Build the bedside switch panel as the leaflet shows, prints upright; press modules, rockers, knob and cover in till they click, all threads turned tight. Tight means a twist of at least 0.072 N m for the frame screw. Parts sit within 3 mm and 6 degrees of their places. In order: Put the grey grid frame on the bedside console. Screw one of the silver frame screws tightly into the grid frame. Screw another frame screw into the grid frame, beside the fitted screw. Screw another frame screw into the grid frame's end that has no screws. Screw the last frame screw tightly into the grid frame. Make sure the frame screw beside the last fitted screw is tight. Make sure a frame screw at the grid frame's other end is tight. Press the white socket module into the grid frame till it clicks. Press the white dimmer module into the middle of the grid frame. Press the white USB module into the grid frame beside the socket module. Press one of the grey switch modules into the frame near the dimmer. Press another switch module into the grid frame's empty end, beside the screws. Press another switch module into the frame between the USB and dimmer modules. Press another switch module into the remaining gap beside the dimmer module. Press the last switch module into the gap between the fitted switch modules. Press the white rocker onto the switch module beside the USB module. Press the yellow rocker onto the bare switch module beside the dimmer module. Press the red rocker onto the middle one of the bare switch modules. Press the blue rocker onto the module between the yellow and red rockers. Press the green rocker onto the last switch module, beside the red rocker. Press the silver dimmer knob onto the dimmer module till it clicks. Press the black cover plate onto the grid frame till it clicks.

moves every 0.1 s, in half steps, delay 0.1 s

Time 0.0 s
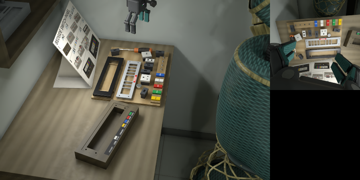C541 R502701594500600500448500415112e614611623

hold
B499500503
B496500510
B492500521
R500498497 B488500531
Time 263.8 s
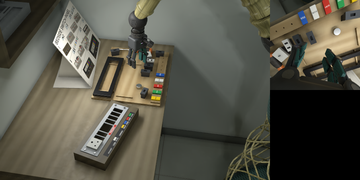C541 R504748594500600500420500439061e560589561

R538500607501548498500
R534500593503544500500
R527498572503536500500
R520504552501524498500
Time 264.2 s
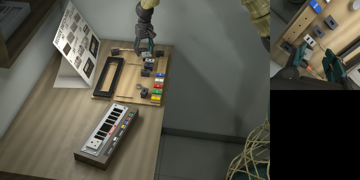C541 R513749619500600500403500476061e562591572

R512516530500514500500
R504520514
R502516504503502500500
R501506498
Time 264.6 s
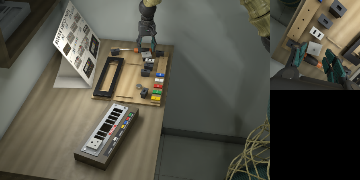C541 R515751625500600499401500485061e561593576

hold
hold
hold
hold
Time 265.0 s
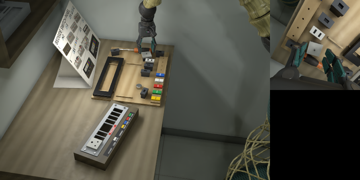C541 R515752626500600500401500486061e560594575

R502508497
R505516497
R505520497498502499500
R502518497
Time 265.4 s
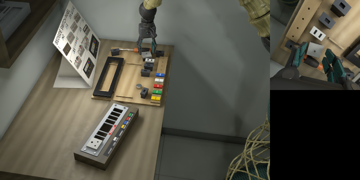C541 R516755625501600500401501486061e558596576

R501514498
R501508498
R503506500
hold
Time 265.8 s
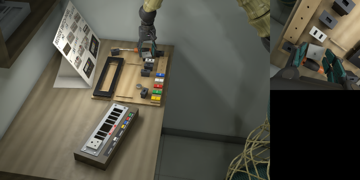C541 R516758625501600500401501487061e558597577

hold
hold
R501500498502500501460
R500500500502500501460
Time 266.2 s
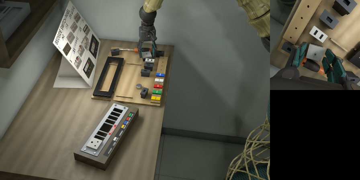C541 R516758625501600500401501487061e557597578

R500498500500500500460
R500498500500500500490
R501498498500500500490
R501490498500500500490
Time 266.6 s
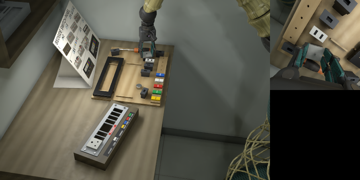C541 R516758625501600500401501487048e557597578

R501478498
R501464498
R499452494
R494440482500496500500e527464473
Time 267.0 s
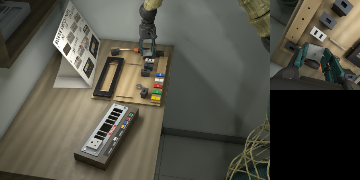C541 R516754625501600500401501487048e559595576

R489440466500492500500
R480460441500488500500
R472484419500482500500
R464496400500478500500
